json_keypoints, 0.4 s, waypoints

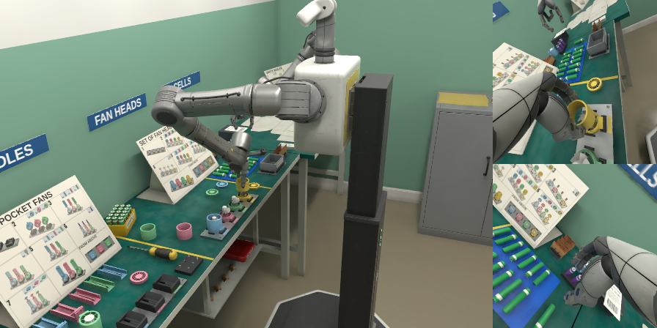R 573 -499 168, 0 0 -100, 96 26 1, 56, tips 13 15 134, 25 87 136, 7 87 136, -11 43 71. L 390 -53 94, 0 0 -100, -54 84 0, 47, tips 13 -18 134, 26 -82 135, 7 -82 135, -11 -47 60. Base. Camera -268 1404 863, 37 -84 -40, -92 -39 -4
{"right": {"points": [572.8, -499.5, 287.8, 536.6, -509.1, 167.6, 610.1, -489.1, 168.0], "thumb": [12.7, 14.5, 134.0], "index": [25.5, 86.6, 135.9], "middle": [7.0, 87.0, 135.6], "ring": [-10.7, 43.2, 71.1]}, "left": {"points": [389.9, -52.8, 213.8, 371.6, -24.5, 93.8, 408.1, -81.2, 93.9], "thumb": [13.3, -18.4, 134.1], "index": [25.6, -82.0, 135.3], "middle": [6.8, -82.1, 135.2], "ring": [-11.0, -47.0, 60.3]}, "base": [0.0, 0.0, 0.000]}

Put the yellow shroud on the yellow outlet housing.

{"right": {"points": [572.8, -499.7, 287.7, 536.5, -509.3, 167.5, 610.1, -489.3, 167.9], "thumb": [12.9, 14.1, 134.1], "index": [25.5, 86.5, 135.9], "middle": [6.9, 86.5, 135.5], "ring": [-10.8, 43.6, 70.6]}, "left": {"points": [389.6, -52.9, 189.9, 375.3, -31.0, 69.9, 403.9, -75.4, 69.9], "thumb": [14.3, -33.4, 132.0], "index": [24.6, -75.1, 134.4], "middle": [6.7, -74.6, 133.4], "ring": [-11.0, -47.0, 60.4]}}
